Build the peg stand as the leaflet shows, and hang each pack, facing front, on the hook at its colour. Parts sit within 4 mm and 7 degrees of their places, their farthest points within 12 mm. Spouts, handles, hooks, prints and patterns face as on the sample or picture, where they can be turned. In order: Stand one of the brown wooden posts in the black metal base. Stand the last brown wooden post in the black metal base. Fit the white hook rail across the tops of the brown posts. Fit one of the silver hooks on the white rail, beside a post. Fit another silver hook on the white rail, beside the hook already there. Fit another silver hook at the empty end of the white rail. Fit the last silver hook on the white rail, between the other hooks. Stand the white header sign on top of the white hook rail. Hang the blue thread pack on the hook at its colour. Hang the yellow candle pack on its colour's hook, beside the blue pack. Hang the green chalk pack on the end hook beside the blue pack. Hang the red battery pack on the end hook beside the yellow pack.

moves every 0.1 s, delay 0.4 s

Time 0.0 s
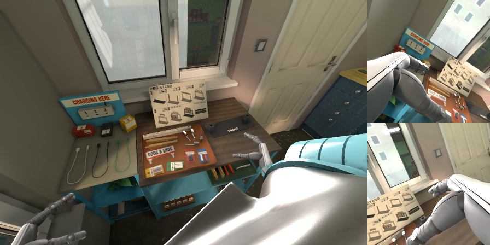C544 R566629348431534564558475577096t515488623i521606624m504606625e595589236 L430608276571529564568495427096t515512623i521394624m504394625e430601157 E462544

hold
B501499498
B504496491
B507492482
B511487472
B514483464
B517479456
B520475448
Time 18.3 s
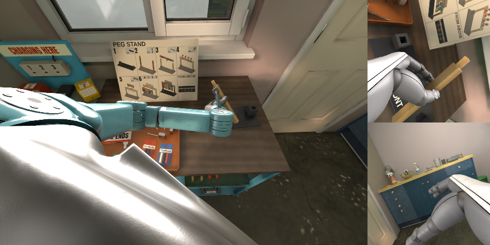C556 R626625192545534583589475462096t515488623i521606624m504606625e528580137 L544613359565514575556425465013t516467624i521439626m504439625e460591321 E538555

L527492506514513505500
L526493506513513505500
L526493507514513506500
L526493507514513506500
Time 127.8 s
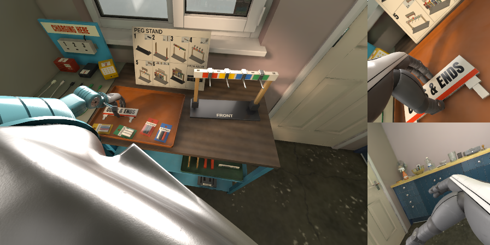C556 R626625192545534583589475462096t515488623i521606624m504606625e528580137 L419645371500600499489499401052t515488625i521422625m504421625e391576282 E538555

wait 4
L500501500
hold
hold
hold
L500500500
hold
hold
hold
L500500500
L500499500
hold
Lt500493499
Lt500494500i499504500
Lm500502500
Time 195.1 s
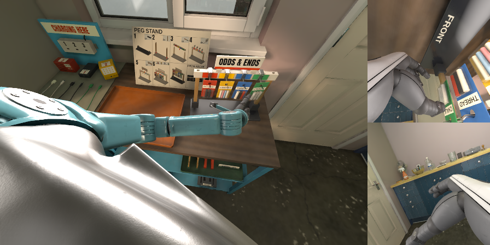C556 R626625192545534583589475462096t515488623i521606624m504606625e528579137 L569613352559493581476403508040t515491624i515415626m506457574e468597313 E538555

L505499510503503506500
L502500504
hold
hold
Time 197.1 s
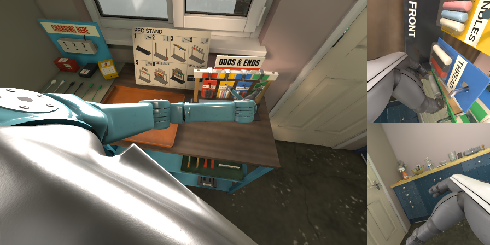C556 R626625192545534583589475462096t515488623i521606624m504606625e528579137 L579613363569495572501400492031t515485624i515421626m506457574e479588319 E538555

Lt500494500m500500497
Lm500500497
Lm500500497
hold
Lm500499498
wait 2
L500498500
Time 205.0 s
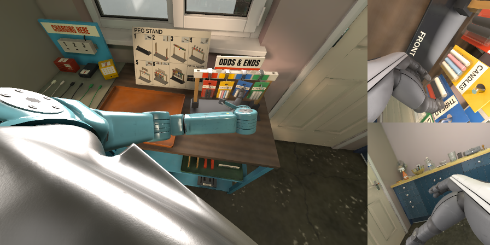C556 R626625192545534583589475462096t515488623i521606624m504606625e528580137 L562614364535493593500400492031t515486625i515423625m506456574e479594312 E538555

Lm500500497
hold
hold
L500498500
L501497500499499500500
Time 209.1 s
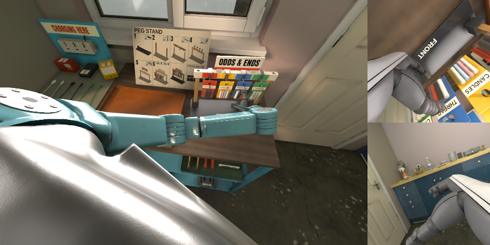C556 R626625192545534583589475462096t515488623i521606624m504606625e528580137 L562613360512503599500400503039t515490624i515416625m506456574e490592306 E538555

L481500501505496501500
L489499509
L495498509
L499499504500499500500
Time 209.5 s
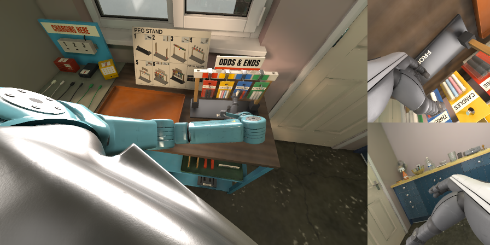C556 R626625192545534583589475462096t515488623i521606624m504606625e528580137 L551615355508497600500400497040t515491624i515416625m506456574e482597306 E538555

hold
hold
hold
L501499509500500499500
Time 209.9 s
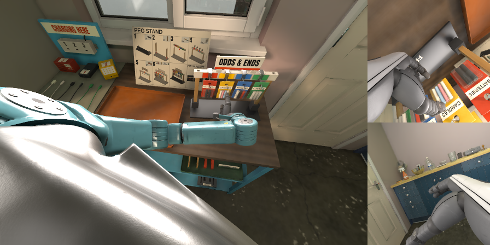C556 R626625192545534583589475462096t515488623i521606624m504606625e528580137 L545614357504492600501400492040t515491624i515416625m506456574e477598307 E538555

L502499517500500498500
L501499519500500498500
L500500514t500498500i500502500
L500499508t500496500i500504500
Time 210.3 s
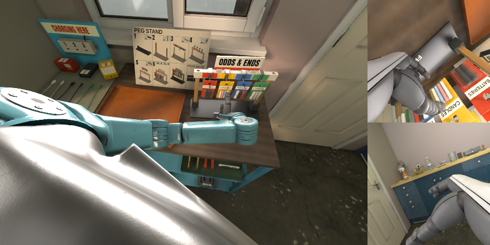C556 R626625192545534583589475462096t515488623i521606624m504606625e528580137 L545614357503492600501400492040t515491624i515416625m506456574e478598307 E538555

L500499505t500498500i500502500
Lt500496500i500503500
Lt500500501i500499500
Lt500501500
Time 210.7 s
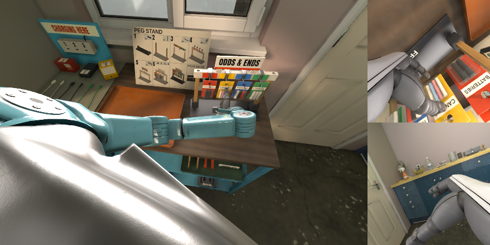C556 R626625192545534583589475462096t515488623i521606624m504606625e528580137 L546614364503492600499400492040t515491624i515416625m506456574e478596309 E538555

Lt500496500i500505500
Lt500496500i500505500
Lt500496500i500505500
Lt500501500i500505500
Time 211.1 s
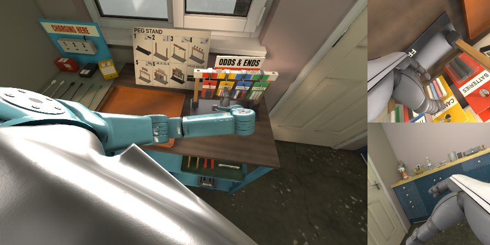C556 R626625192545534583589475462096t515488623i521606624m504606625e528580137 L546614365503492600499400492035t515487624i515419625m506456574e478596310 E538555

Lt500497500i500503500
Lt500495499i500505499m500500497
Lt500493499i500503499
Lt500493499i500505499m500500497
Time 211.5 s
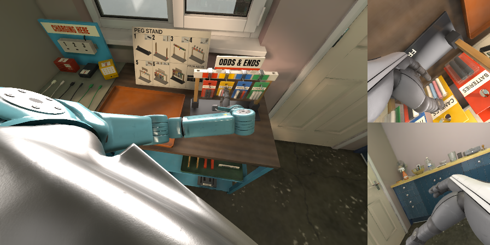C556 R626625192545534583589475462096t515488623i521606624m504606625e528580137 L546614365503492600499400492031t515485625i515422625m506456574e478596310 E538555

Li501505500m500500497
Li501505500m500500497
Lt500495500i500504500m500500497
Lt500494500i500504500m500500497
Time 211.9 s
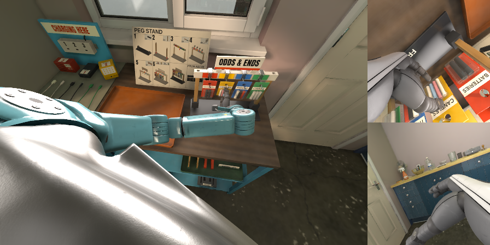C556 R626625192545534583589475462096t515488623i521606624m504606625e528580137 L546614365503492600499400492030t515485624i515423625m506456571e478596310 E538555

hold
hold
L500499500
L500498500499500500500
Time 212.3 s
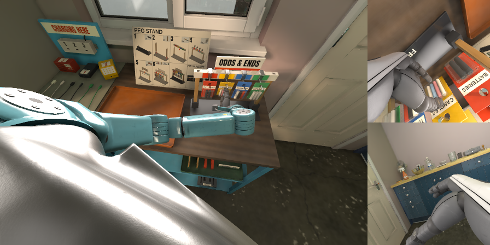C556 R626625192545534583589475462096t515488623i521606624m504606625e528580137 L546614365503492600499400492026t515483624i515427625m506456568e478596310 E538555

L500497498494499502500
L500497496489498503500
L501496495486497504500
L500497496486497504500t500493499i501507499
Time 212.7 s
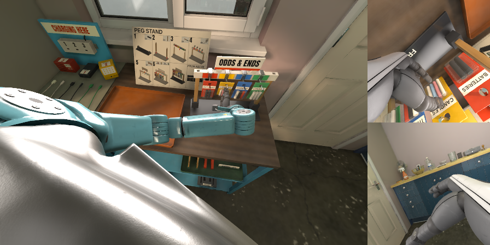C556 R626625192545534583589475462096t515488623i521606624m504606625e528580137 L546613365503492600499400492026t515482625i515427626m506456566e478596310 E538555

L500498498491499502500
hold
L500500500
hold
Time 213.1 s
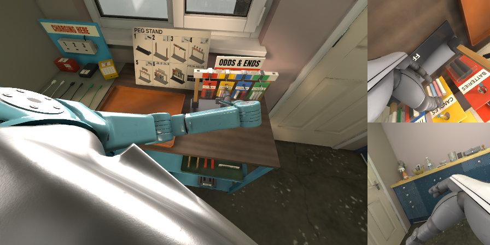C556 R626625192545534583589475462096t515488623i521606624m504606625e528580137 L546613363500508600504400508025t515482625i515427626m506456566e481594310 E538555

hold
L500500501499500500500
L499501501498501500500
L499502501
L500503500499500500500
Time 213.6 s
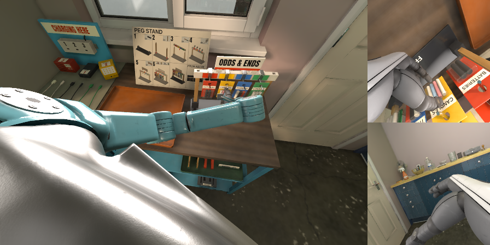C556 R626625192545534583589475462096t515488623i521606624m504606625e528580137 L546613363500513599505401513025t515482625i515427626m506456566e482593310 E538555

hold
Lt500494499i500504499
Lt500498500i500501500
Lt500499500i500499500
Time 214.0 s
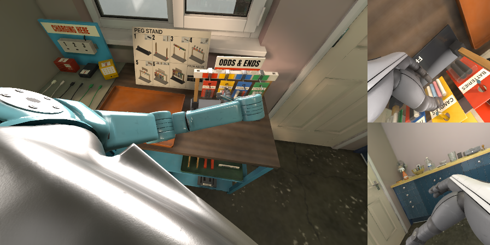C556 R626625192545534583589475462096t515488623i521606624m504606625e528580137 L545613363501515599505401515025t515482625i515428626m506456566e482593311 E538555

Lt500501500i500497500
Lt500501500i500496500
Lt500502500i500496500
Lt500505500i500493500m500500501
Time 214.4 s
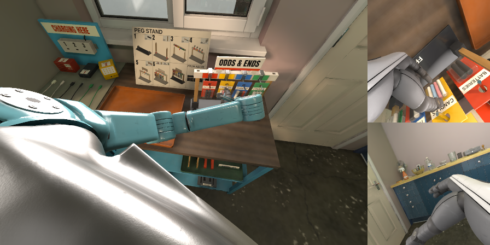C556 R626625192545534583589475462096t515488623i521606624m504606625e528580137 L546613363500515599505401515026t515484625i515429625m506456566e482593311 E538555

Lt500508500i500491500m500500504
Lt500506500m500500506
Lt500501500m500500506
Li500499500
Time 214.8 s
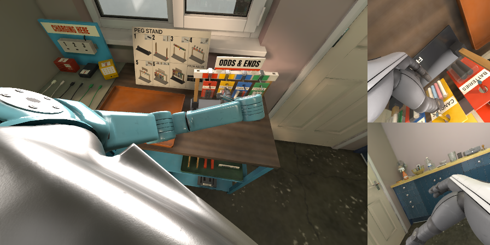C556 R626625192545534583589475462096t515488623i521606624m504606625e528580137 L545613363500515599505401515031t515486625i515425625m506456566e482593311 E538555

Lm500500502
Lm500500501
hold
hold
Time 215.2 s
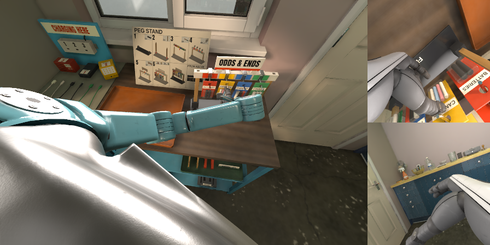C556 R626625192545534583589475462096t515488623i521606624m504606625e528580137 L545613363500515599505401515040t515491625i515417625m506457572e482593310 E538555

L500500495
L499500490501500499500t500501500i500499500
L500501489506501497500
L500503492513502496500
L500505493516503494500i500499500
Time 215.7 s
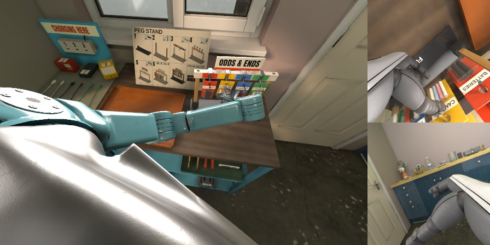C556 R626625192545534583589475462096t515488623i521606624m504606625e528580137 L545613363500515599505401515039t515490625i515417625m506457574e482593310 E538555

L500505493515503494500
L500503495510502496500
hold
hold
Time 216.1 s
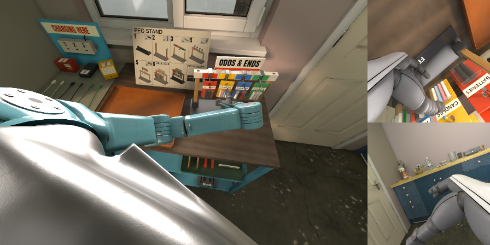C556 R626625192545534583589475462096t515488623i521606624m504606625e528580137 L546613359502507600502400507040t515491625i515416625m506457574e480596309 E538555

hold
L499499508500503504500
L498499516501504506500
L498499518501503505500
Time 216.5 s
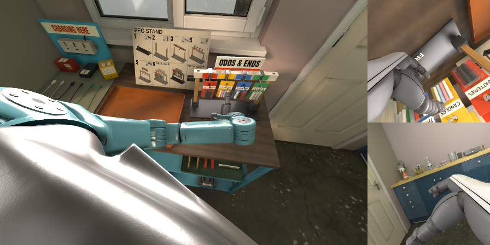C556 R626625192545534583589475462096t515488623i521606624m504606625e528580137 L546614357505491600496400492040t515491625i515415625m506457574e476598307 E538555

L500499514t500498500i500502500
L500499508i500503500
L501499505t500496500i500505500m500500497
Lt500501500i500501500m500500501
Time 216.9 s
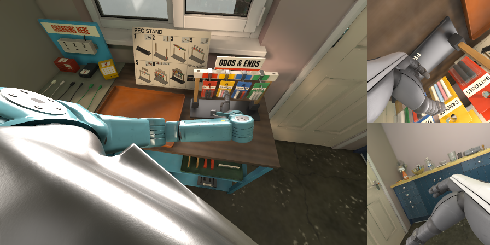C556 R626625192545534583589475462096t515488623i521606624m504606625e528580137 L545614361508491599500400491040t515491625i515415625m506457574e475597309 E538555

Lt500496500i500504500m500500499
Lt500500499i500499500m500500502
Lt500496500i500505500
Lt500496500i500505500
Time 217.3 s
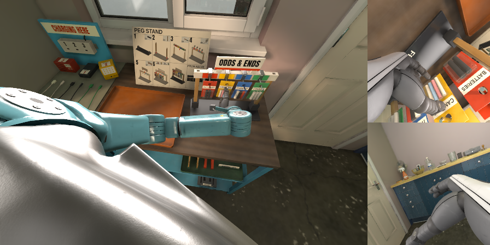C556 R626625192545534583589475462096t515488623i521606624m504606625e528580137 L545614365509491599502400491037t515489625i515418625m506457573e475596311 E538555

Lt500495500
Lt500499500i500501500
Lt501496499i501505499m500500498
Lm500500497
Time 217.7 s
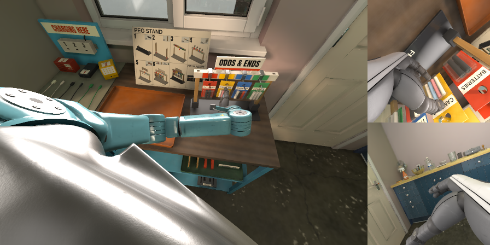C556 R626625192545534583589475462096t515488623i521606624m504606625e528580137 L545614365509491599502400491033t515486624i515421626m506457574e475596311 E538555

Lt500494499i500506499m500500497
Lt500494500m500500497
Li500505500m500500497
Lm500500497
Lm500500497
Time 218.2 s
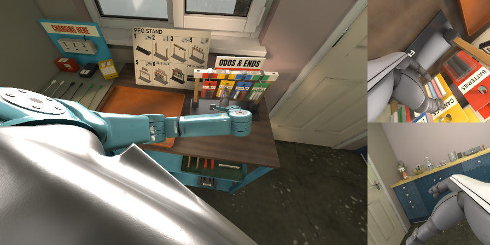C556 R626625192545534583589475462096t515488623i521606624m504606625e528580137 L545614365509491599502400491031t515485624i515423625m506457573e475596311 E538555

hold
hold
hold
L500499500
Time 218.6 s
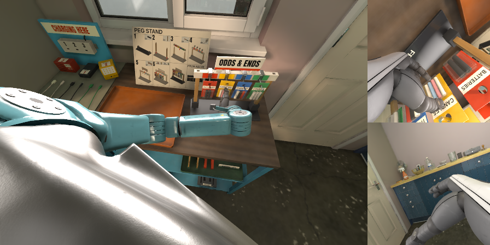C556 R626625192545534583589475462096t515488623i521606624m504606625e528580137 L545614365509491599502400491030t515485624i515423625m506456569e475596311 E538555

L500498498498497499500
L501497496497494498500
hold
L500500499499498500500
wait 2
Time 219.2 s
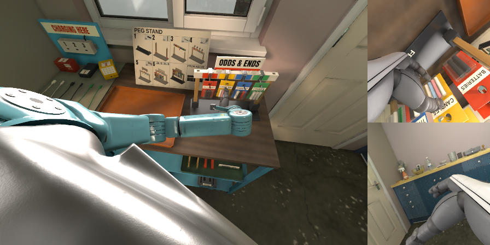C556 R626625192545534583589475462096t515488623i521606624m504606625e528580137 L545613365508492599501400492030t515485624i515423626m506456567e476596311 E538555

hold
hold
L500501499500501499500
hold
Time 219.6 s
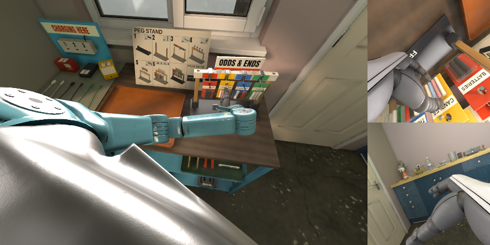C556 R626625192545534583589475462096t515488623i521606624m504606625e528580137 L545613364504494600501400494030t515485624i515423626m506456567e478596310 E538555

Lt500497500i501505500
Lt500499500i500502500
Lt500501500i500499500
Lt500501500i500498500
Lt500502500i500498500
Lt500503500i500497500
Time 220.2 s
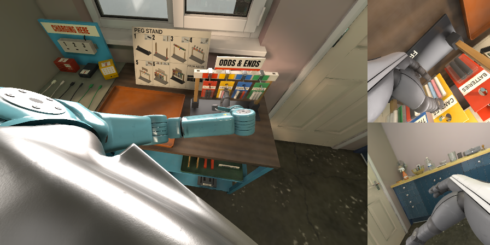C556 R626625192545534583589475462096t515488623i521606624m504606625e528580137 L545613364505494600500400494030t515485624i515423626m506456567e477596310 E538555

Lt500504500i500495500m500500501
Li500496500m500500504
Lm500500505
Lm500500505
hold
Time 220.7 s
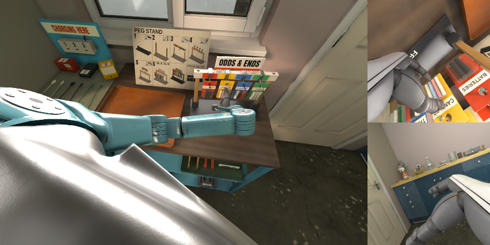C556 R626625192545534583589475462096t515488623i521606624m504606625e528580137 L545613364505494600500400494033t515487625i515421626m506456567e477596310 E538555

Lm500500502
hold
Lm500500501
Lt500499500
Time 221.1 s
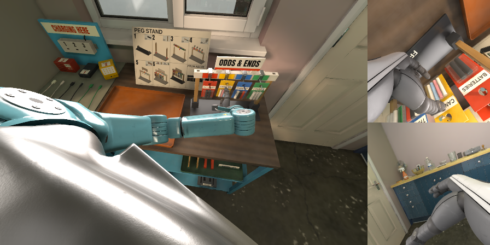C556 R626625192545534583589475462096t515488623i521606624m504606625e528580137 L545613364505494600500400494039t515490625i515417626m506457572e477596310 E538555

hold
hold
hold
hold
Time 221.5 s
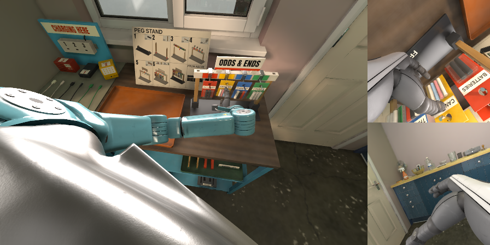C556 R626625192545534583589475462096t515488623i521606624m504606625e528580137 L545613364505494600500400494039t515490625i515417626m506457574e477596310 E538555

hold
hold
hold
hold
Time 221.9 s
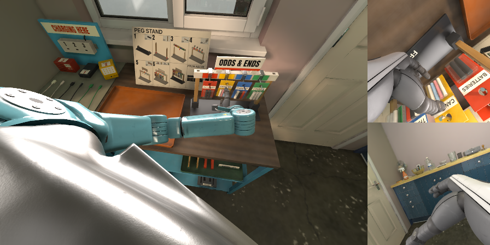C556 R626625192545534583589475462096t515488623i521606624m504606625e528580137 L545613364505494600500400494038t515490625i515417626m506457574e477596310 E538555

L500501495
L500500489
L501497481500502500500
L504490477500505499500
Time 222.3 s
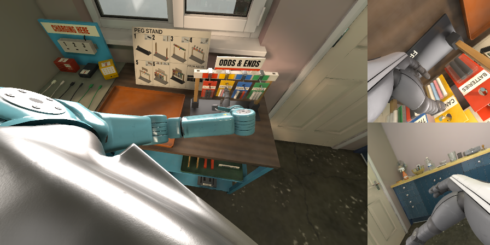C556 R626625192545534583589475462096t515488623i521606624m504606625e528580137 L545613364505494600500400494038t515490625i515417626m506457574e477596310 E538555

L509479481500510497500
L513466490500515496500
L512455502499516496500
L508449512498515497500e496488520
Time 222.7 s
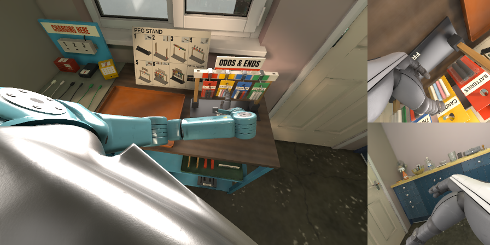C556 R626625192545534583589475462096t515488623i521606624m504606625e528580137 L546613359506494600500400494038t515490625i515416626m506457574e477597309 E538555

L504446518497511500500
L501447519497508504500
L499453520497505506500
L498462521498504505500
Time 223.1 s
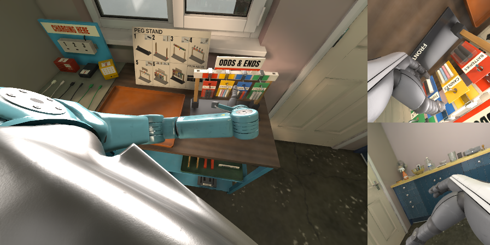C556 R626625192545534583589475462096t515488623i521606624m504606625e528580137 L550603354521494598495400495038t515490625i515416626m506457574e474596312 E538555

L498473520499502504500
L499483518499501503500
L500493516
L500498514
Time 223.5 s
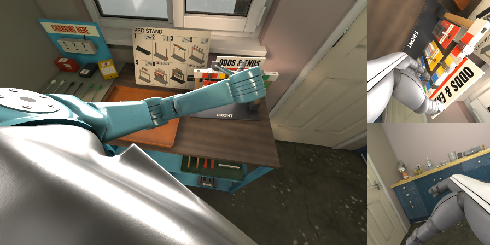C556 R626625192545534583589475462096t515488623i521606624m504606625e528579137 L552579362536500593497400501038t515490625i515416626m506457574e477587321 E538555

L500500511
L500500508
L501500506
L501500504
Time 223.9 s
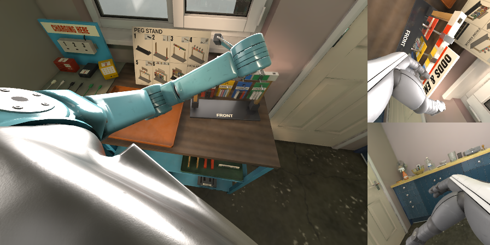C556 R626625192545534583589475462096t515488623i521606624m504606625e528579137 L552571370538503592502400503038t515490625i515416626m506457574e478581326 E538555

L500500503
L500500502
L500500502
L500500502
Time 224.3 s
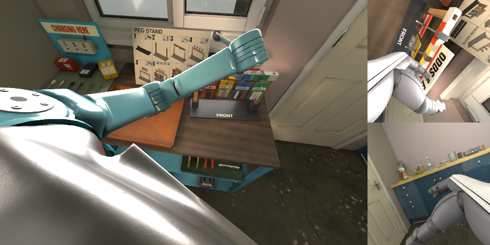C556 R626625192545534583589475462096t515488623i521606624m504606625e528579137 L552571373538503592502400503038t515490625i515416626m506457574e478580327 E538555

hold
Li500501499
hold
hold
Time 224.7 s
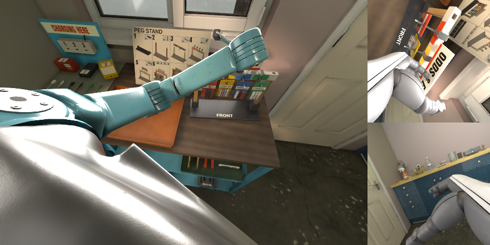C556 R626625192545534583589475462096t515488623i521606624m504606625e528579137 L552571374538503592502400503038t515490625i515416626m506457574e478580327 E538555

hold
L500501498i500499501
L500501494
L500500487
L499500483
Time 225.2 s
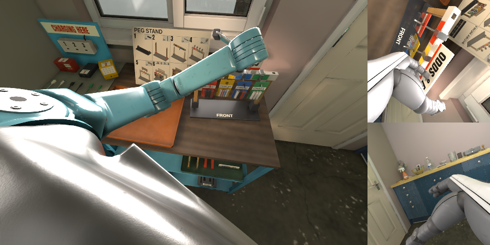C556 R626625192545534583589475462096t515488623i521606624m504606625e528579137 L552571375538503592502400503038t515490625i515417625m506457574e478580327 E538555

L499500487
hold
hold
hold
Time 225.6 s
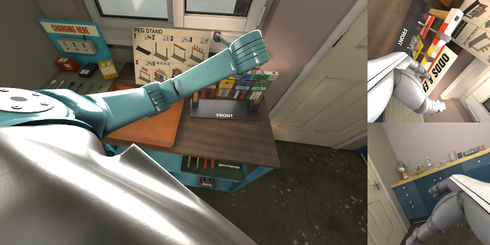C556 R626625192545534583589475462096t515488623i521606624m504606625e528579137 L552571371538503592501400503038t515490625i515416626m506457574e478580327 E538555

hold
hold
L500499500
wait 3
L501508491501501500500t500502500i500499500
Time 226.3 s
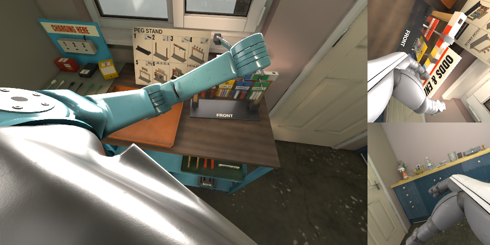C556 R626625192545534583589475462096t515488623i521606624m504606625e528579137 L551571369538503592502400503038t515490625i515416626m506457574e478581326 E538555

L502517482502502499500
L504530477503502498500e491521484
L504541477503502498500e487525481
L503550478503503499500
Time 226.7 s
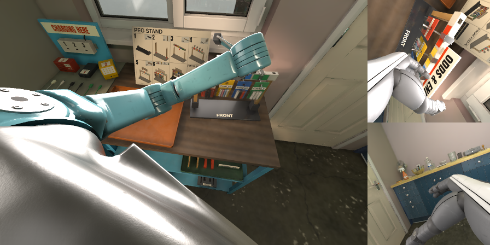C556 R626625192545534583589475462096t515488623i521606624m504606625e528579137 L551570369538503592502400503038t515490625i515416626m506457574e478581326 E538555

L499554480504502500500
L490553484503500502500
L482550489502497503500
L479543497502496504500
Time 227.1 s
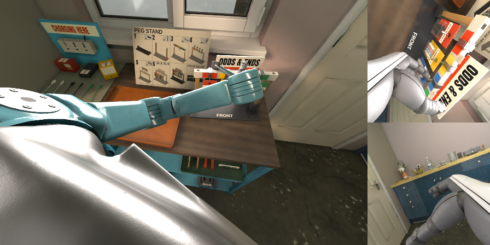C556 R626625192545534583589475462096t515488623i521606624m504606625e528579137 L553584359541498591499400498040t515491625i515416626m506457574e475588320 E538555

L480535503503496503500
L488522511
L494511516501499501500
L499503512
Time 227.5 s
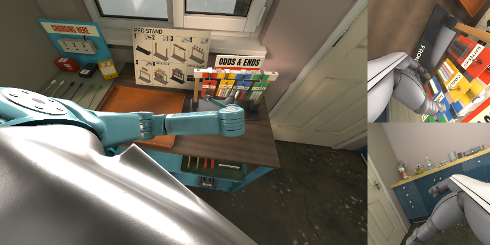C556 R626625192545534583589475462096t515488623i521606624m504606625e528579137 L548606354540495592502400494040t515491625i515416626m506457574e466596314 E538555

L500500505
hold
hold
hold
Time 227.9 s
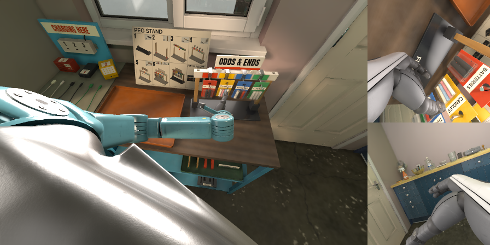C556 R626625192545534583589475462096t515488623i521606624m504606625e528579137 L544613358537494593505400491040t515491625i515416626m506457574e461598313 E538555

L502499508499500499500
L503499516499500498500
L503499518500500498500
L502499513t500498500i500501500
L502499508
